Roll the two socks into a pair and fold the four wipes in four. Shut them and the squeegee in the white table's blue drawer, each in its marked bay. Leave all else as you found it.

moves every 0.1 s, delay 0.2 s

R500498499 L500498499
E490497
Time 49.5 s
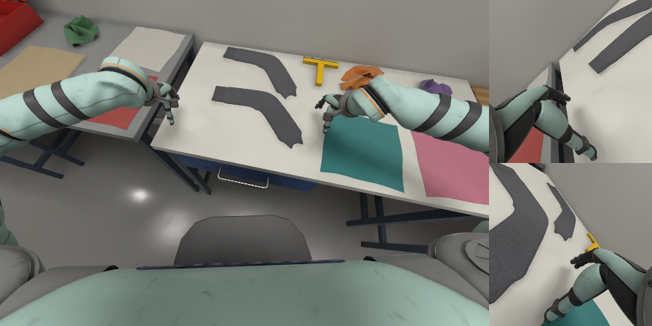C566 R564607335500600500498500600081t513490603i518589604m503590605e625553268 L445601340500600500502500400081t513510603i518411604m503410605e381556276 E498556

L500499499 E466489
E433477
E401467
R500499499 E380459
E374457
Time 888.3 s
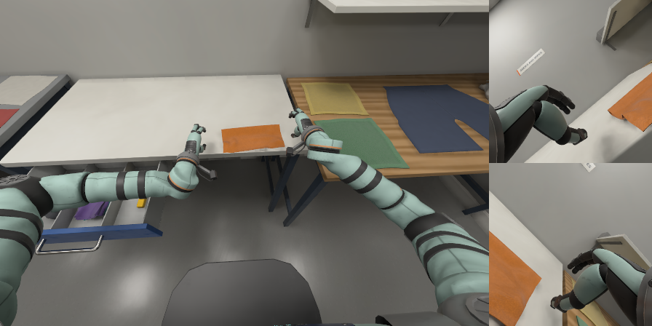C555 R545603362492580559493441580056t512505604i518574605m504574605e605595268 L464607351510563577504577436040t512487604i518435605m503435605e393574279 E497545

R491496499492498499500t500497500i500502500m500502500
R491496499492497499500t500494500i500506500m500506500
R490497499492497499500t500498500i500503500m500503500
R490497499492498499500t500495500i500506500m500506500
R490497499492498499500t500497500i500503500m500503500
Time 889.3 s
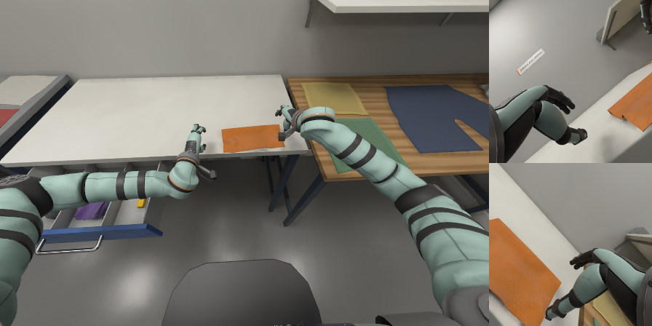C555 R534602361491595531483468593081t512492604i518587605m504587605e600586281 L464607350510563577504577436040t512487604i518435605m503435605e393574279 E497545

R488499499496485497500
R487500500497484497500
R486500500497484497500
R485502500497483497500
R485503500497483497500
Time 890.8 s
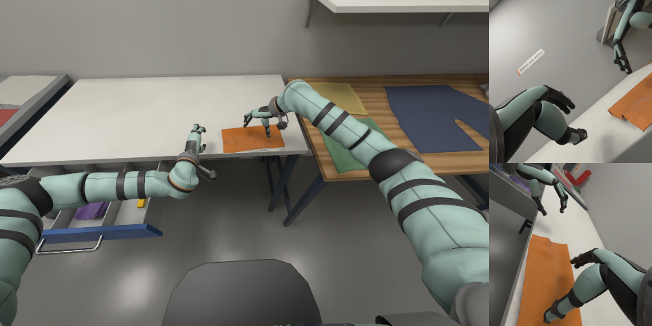C555 R512609362495600503412495548081t513489603i518589604m504590605e584575296 L464607350510563577504577436040t512487604i518435605m503435605e394574278 E497545

R494513500500484499500
R497516500500487499500
R499516499500492499500
R501513499500496500500 L500498499
R501507499
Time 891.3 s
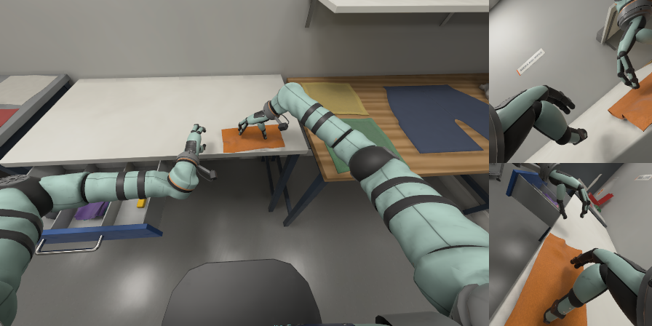C555 R509617363496600501402496521081t513489603i518589604m504590605e574576299 L464607350510563577504577436040t512487604i518435605m503435605e394574278 E497545

hold
hold
Rt500501500
hold
R501499498
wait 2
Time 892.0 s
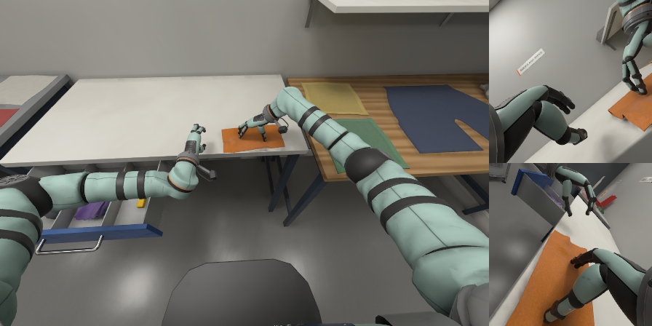C555 R509620363496600501402496519081t513489603i518589604m504590605e572577299 L464607350510563577504577436040t512487604i518435605m503435605e393574278 E497545

hold
hold
Rt500501500
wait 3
Rt500501500
Rt501502500
hold
Rt501502500
Rt501503500
hold
hold
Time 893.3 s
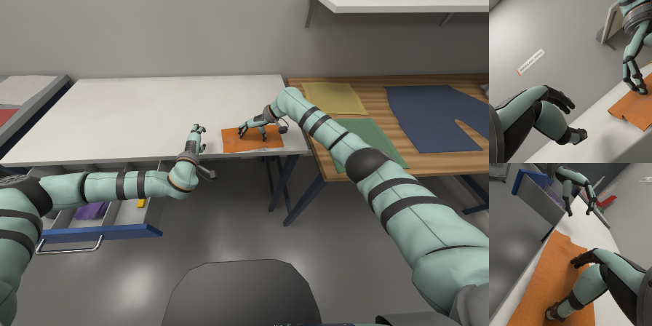C555 R510620363496600501402496519081t513492603i518589604m504590605e572577299 L464607350510563577504577436040t512487604i518435605m503435605e393574278 E497545

hold
hold
hold
hold
hold
hold
hold
Rt499500500
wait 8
R500499501500503500500
R500499503500506500500
R499499505501509500500
R499499506501512500500
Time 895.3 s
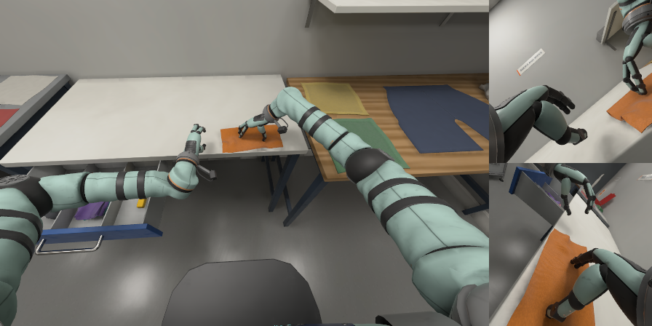C555 R509620364497600500403497522081t513494603i518589604m504590605e572577299 L464607350510563577504577436040t512487604i518435605m503435605e393574278 E497545

R499499506500513500500
R499499506500513501500
R498499506501513501500t500501500
R498499505501513500500
R499499504500512500500
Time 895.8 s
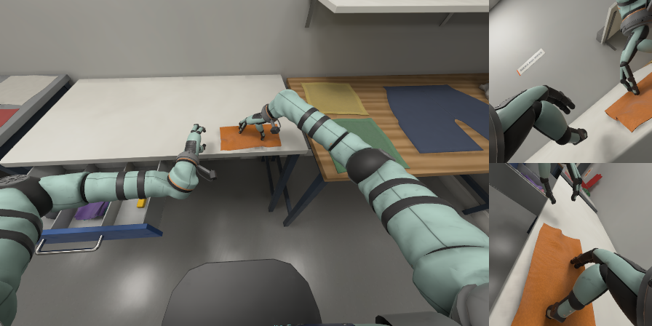C555 R509620368497600501410497544081t513493603i518589604m504590605e573577299 L464607350510563577504577436040t512487604i518435605m503435605e393574279 E497545

R499499504500512501500
R498499504500513501500
R498499504501513500500
R498499503501513500500
R499499502500513500500t501500500
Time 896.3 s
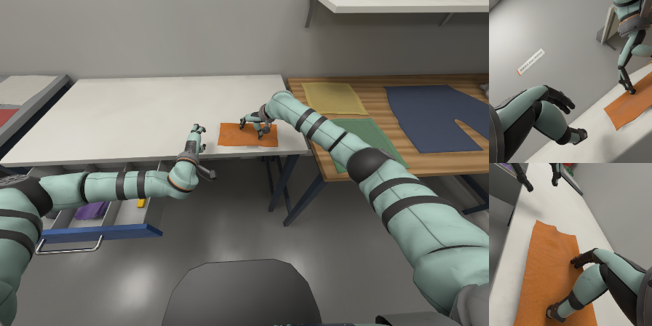C555 R508620371497600502424497564081t513494603i518589604m504590605e573577299 L464607350510563577504577436040t512487604i518435605m503435605e393574279 E497545

R499499502500512501500e498498502
R498499502501512501500
R498499501501513500500
R497499501501513500500t502501501
R497499500500513500500
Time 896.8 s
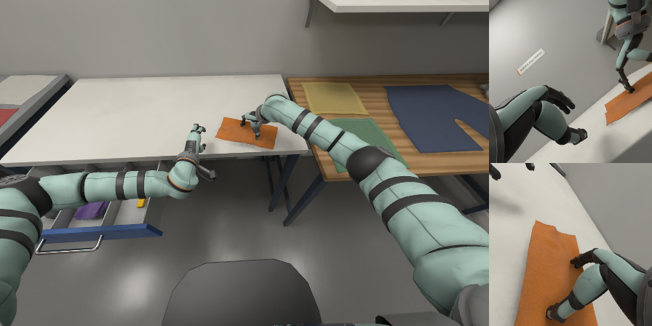C555 R507620372498600503441497581081t513493602i518589604m504590605e573576299 L464607350510563577504577436040t512487604i518435605m503435605e393574278 E497545

R497499500500513500500
R497499500501513500500
R498499500501512500500
R498499499500512500500
R497499499500513501500
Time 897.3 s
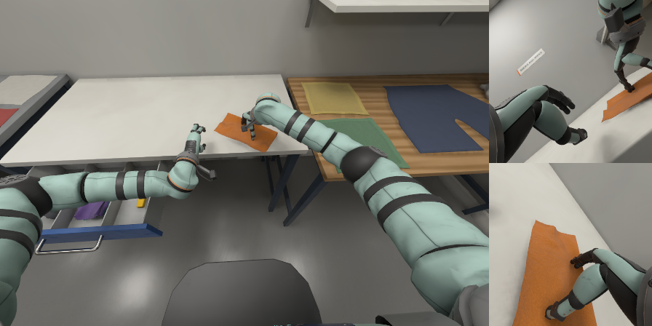C555 R505620373499600503463497593081t513493603i518589604m504590605e569577300 L464607350510563577504577436040t512487604i518435605m503435605e393574278 E497545

R497499499501513500500
R498499499501513500500
R498499498500513500500
R498499498500513500500
R498499497501512500500
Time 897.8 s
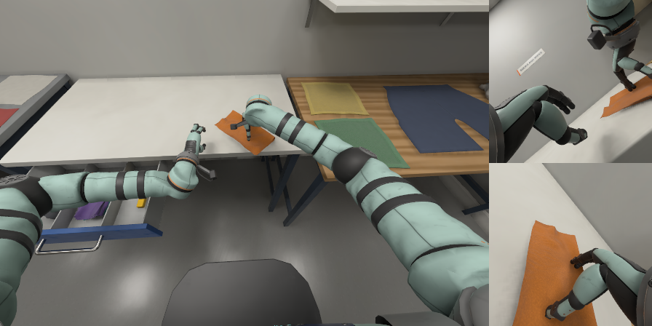C555 R504620373499600503487497599081t513493603i518589604m504590605e565578300 L464607350510563577504577436040t512487604i518435605m503435605e393574279 E497545

R498499496501512500500
R498499495500513500500
R499499496500512500500
R499499496501510500500
R499499497501507499500
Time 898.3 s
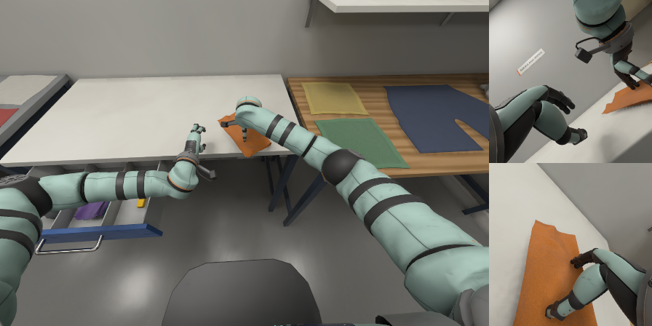C555 R503620372500600503511497599081t514494603i518589604m504590605e559579299 L464607350510563577504577436040t512487604i518435605m503435605e393574279 E497545

hold
R500499499500501500500
hold
hold
hold
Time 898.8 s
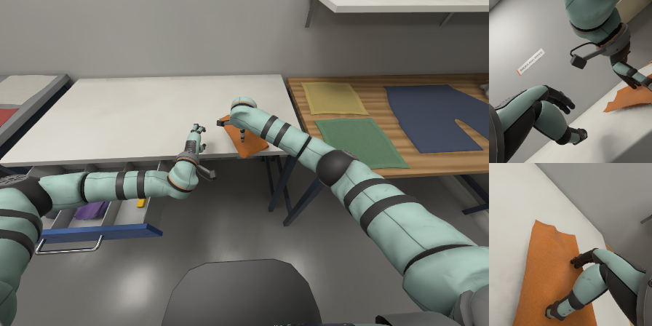C555 R502620371501600503520497598081t514493603i518589604m504590605e556580299 L464607350510563577504577436040t512487604i518435605m503435605e394574279 E497545

hold
Rt500501500
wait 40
Rt500501500
hold
hold
hold
hold
hold
hold
hold
hold
hold
hold
hold
hold
R501499498500502500500
R502500498499504500500
R502500498499507501500
R501499497499509501500t499500500e493497501
R501499497500509500500
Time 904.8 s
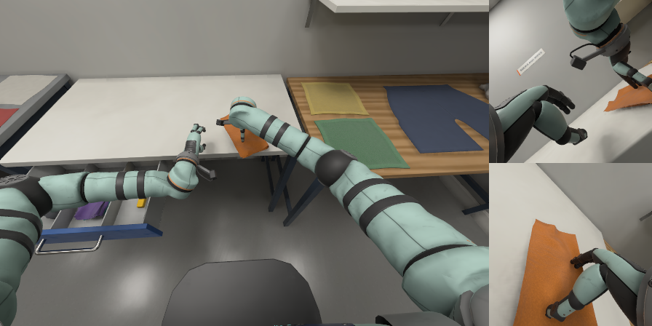C555 R503620371501600502524498597081t513494603i518589604m504590605e555580299 L464607350510563577504577436040t512487604i518435605m503435605e394574279 E497545

R502499496500509500500t500499500
R503499495500510500500t500497501
R502499494500510500500t500496500m499499501
R502499494500509500500
R503499494500509500500t501499499
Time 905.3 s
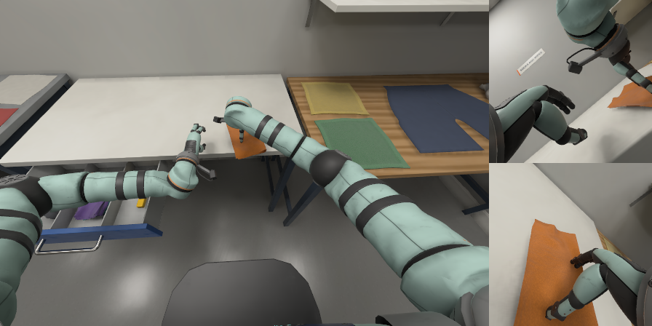C555 R503620370500600502541498591081t512492604i518589604m504590605e552579299 L464607350510563577504577436040t512487604i518435605m503435605e394574278 E497545

R503500493500510500500
R503500492500510500500t501500500
R502499493500507500500t500499500
R501499495499505500500m500498500
Rt500499500
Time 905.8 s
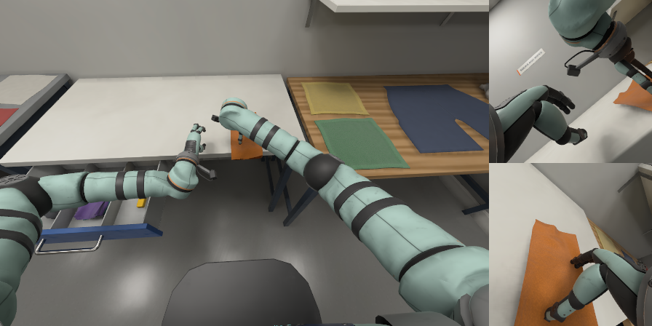C555 R504620367501600502556498583081t513491603i518589604m503591605e548581298 L464607350510563577504577436040t512487604i518435605m503435605e394574279 E497545

Rm500498500
hold
Rt500501500
Rm499498500
Rt500502500
hold
Rt500502500
Rm500499501
Rt501502500
Rm501499501
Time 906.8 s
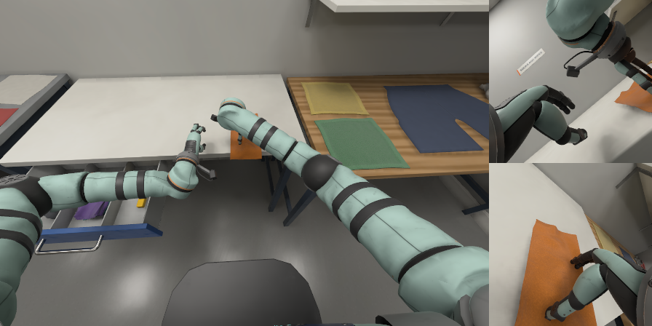C555 R504620366501600501559499581081t513492603i518589604m503589605e547582297 L464607350510563577504577436040t512487604i518435605m503435605e394574278 E497545

Rt500500501
Rt500498501
Rt499497500
Rt500497499
Rt500497499
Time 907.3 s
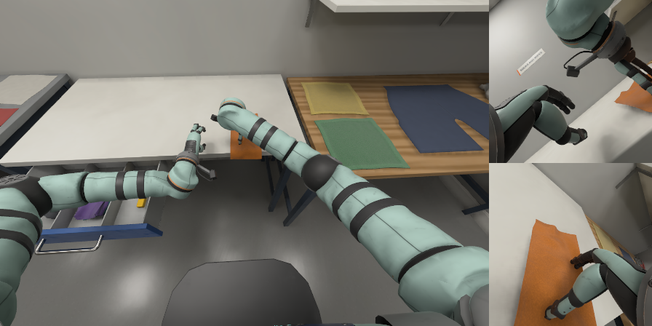C555 R504620366501600501559498581081t513492604i518589604m503589606e547582297 L464607350510563577504577436040t512487604i518435605m503435605e394574279 E497545

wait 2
Rm501500500
R501498498t500501500
R502491498501498500500
R502483498503496499500
R503479496505492498500 L501498498500501500500
R505480493507488497500m499500500e521501501
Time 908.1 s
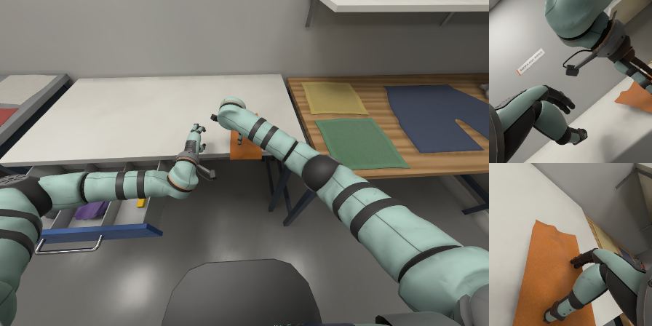C555 R504619366501600502558498581081t513489603i518589604m504589606e548582297 L464607350510563577504577436040t512487604i518435605m503435605e394574278 E497545

R508483490508486496500e527502500 L502498498
R509485489509486496500e528503499 L502499497
R509489488509486496500e529504498 L502499497500501500500
R509492488509486497500e530502497 L503498497t500501500i500499500m500498500
R509494488510487500500e532501496 L503499496500501499500
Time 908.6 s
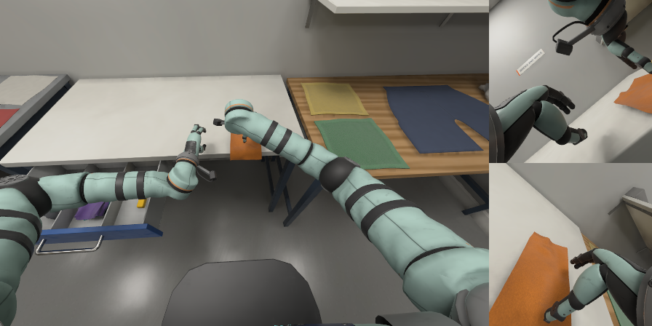C555 R507610363506598516539483591081t513490603i518589604m503589605e560584297 L464607350511563577503577436040t512487604i518435605m503435605e393574278 E497545

R508496488510488503500 L504499496500502498500t500502500i500498500m500498500
R508497487510488505500 L506498495500502498500i500498500
R509497487511488507500 L507498495500502498500t500502500i500497500m500498500
R509497487511489507500 L509498494500502498500
R508498487511489507500 L510498493500502499500t501503500i500497500m500497500
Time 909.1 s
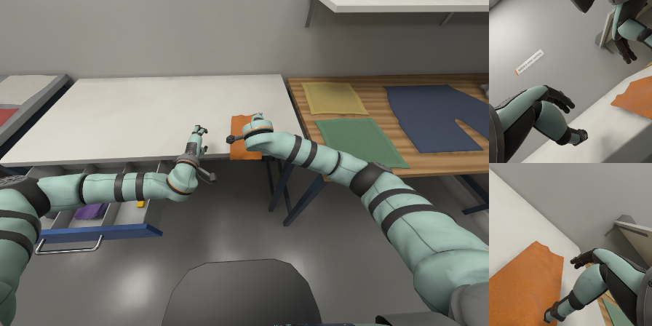C555 R511607357498593536516465592081t513490603i518589604m503589605e578585293 L466607348515563576503577436043t512489604i518433605m503433605e393574278 E497545

R507499487511488507500 L510499493500502499500
R506499487511488506500 L510499493501502498500t500503500i500498500m500497500
R506499488511488506500e526494486 L510499493501502498500t500502500
R504499488511489506500t500502501i500498501m500498500e522495487 L511499493500502498500t500502500i500498500
R502500489508493505500 L510499494500503498500
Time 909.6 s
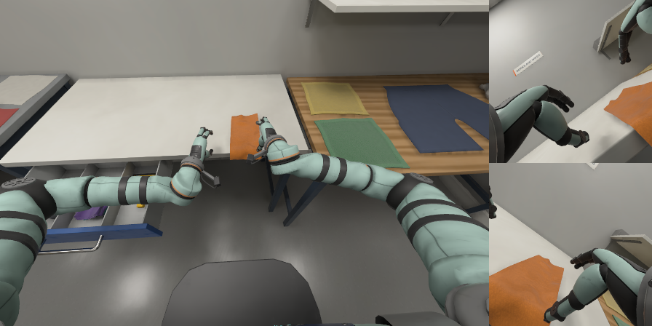C555 R514606351477582552502447584081t513490603i518589604m503589605e595584285 L472607345519562576503577436050t513492604i518429605m503429605e394577278 E497545

R501500490506496503500t500504502i500497501m500497500 L509499494501503498500t500502500i500498500m500498500
R501500491505498502500t500506502i500499501m500499500 L509499494501503498500e504502503
R501501492505499502500t500514502i500495501m500498500 L509500494502502498500t500502500i500498500m500498500e505502503
R501501492505498502500t500504500i500496500m500496500 L510500493502502498500
R500501491505498502500t500501499i500498500m500495500 L511500492501503498500t500502500i500498500m501498500
